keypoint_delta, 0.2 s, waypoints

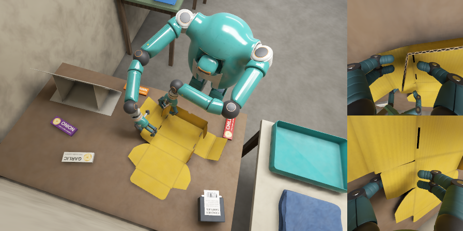R -88 1122 475, 38 89 -25, 80 -45 -39, 46, tips 0 -32 130, 12 31 131, -12 31 131. L 13 1091 623, -21 98 -7, 74 11 -67, 43, tips 0 31 130, 12 -28 130, -12 -28 130. Base. Camera 1146, 5 88 47, 100 -5 0

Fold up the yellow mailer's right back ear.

R500500500504498498497502502t500501500i500500500m500500500 L500500500503500497497499503t500502500i500498500m500498500
